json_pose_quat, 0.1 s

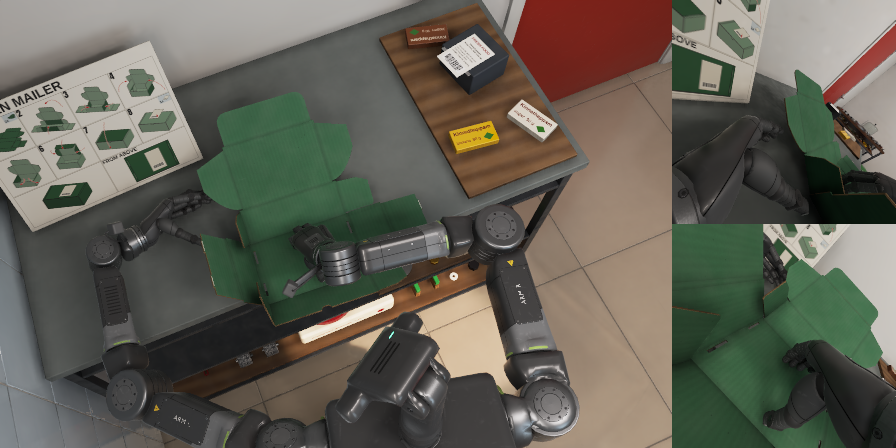R 470 135 877, 1 1 -100, 91 41 2, 80, tips 15 -1 124, 21 94 125, 4 95 126, -12 95 122, -27 95 107. L 595 347 912, -18 -95 -26, -98 17 5, 96, tips 15 13 123, 21 -106 124, 4 -106 125, -12 -107 122, -28 -103 103. Base. Camera -51 112 2191, 41 -3 -91, -17 -98 -4
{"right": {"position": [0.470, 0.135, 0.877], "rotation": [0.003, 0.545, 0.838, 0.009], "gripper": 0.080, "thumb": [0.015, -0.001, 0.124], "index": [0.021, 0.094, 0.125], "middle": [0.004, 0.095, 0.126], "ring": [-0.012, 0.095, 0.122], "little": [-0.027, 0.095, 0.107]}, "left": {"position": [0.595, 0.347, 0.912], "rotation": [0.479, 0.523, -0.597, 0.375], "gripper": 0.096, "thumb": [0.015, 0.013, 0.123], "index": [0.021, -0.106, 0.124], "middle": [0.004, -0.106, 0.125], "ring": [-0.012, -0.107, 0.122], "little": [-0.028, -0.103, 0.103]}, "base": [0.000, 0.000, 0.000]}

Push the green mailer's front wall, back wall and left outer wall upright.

{"right": {"position": [0.470, 0.134, 0.870], "rotation": [0.002, 0.545, 0.838, 0.006], "gripper": 0.065, "thumb": [0.013, 0.003, 0.124], "middle": [0.003, 0.092, 0.126], "little": [-0.028, 0.096, 0.106]}, "left": {"position": [0.598, 0.337, 0.914], "rotation": [0.497, 0.517, -0.601, 0.353], "thumb": [0.016, 0.013, 0.122], "middle": [0.004, -0.107, 0.125], "ring": [-0.012, -0.106, 0.122], "little": [-0.028, -0.104, 0.103]}}
